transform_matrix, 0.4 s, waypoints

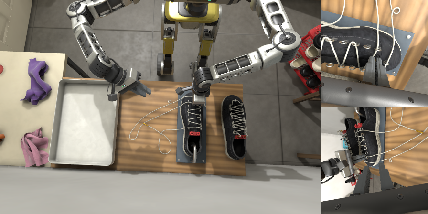R 484 -206 1062, 24 71 -67, 25 -71 -66, 20. L 483 11 941, 21 0 -98, -98 0 -21, 3. Base. Camera 687 -129 1866, -18 -2 -98, -5 100 -1
right matrix: 0.940 0.246 0.238 0.484 0.006 -0.706 0.708 -0.206 0.342 -0.664 -0.665 1.062; gripper: 0.020
left matrix: 0.005 -0.978 0.208 0.483 -1.000 -0.005 0.002 0.011 -0.001 -0.208 -0.978 0.941; gripper: 0.003
base: 0.000 0.000 0.000

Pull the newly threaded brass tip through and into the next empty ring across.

right matrix: 0.939 0.244 0.241 0.484 0.002 -0.707 0.707 -0.205 0.343 -0.664 -0.665 1.062
left matrix: 0.273 -0.953 0.129 0.488 -0.943 -0.292 -0.163 0.004 0.193 -0.078 -0.978 0.971; gripper: 0.000
